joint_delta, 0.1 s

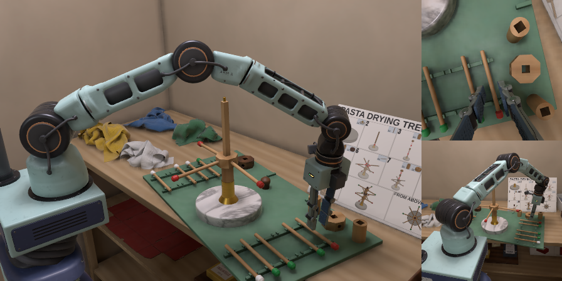R joints 28 63 -11 59 19 63 -127, 577 -321 73, 2 14 -99, 99 -10 0, 28. Torso joints 397. Base. Camera -174 -966 700, 51 77 -38, 82 -57 -5

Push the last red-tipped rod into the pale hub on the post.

R502522505498502480502500 B500500500
